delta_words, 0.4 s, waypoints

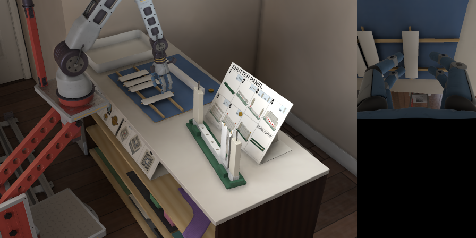R -89 1302 2090, 4 100 7, 55 4 -84, 54, tips 19 -35 146, 18 35 147, -18 35 147, -18 -34 147. Base. Camera 1404, 0 58 81, 100 0 0

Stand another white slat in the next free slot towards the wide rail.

R left 13 down 34 away 23 tipnear 4 tipleft 2 open 1t500500500i500500500m500500500r500500500 B500500500
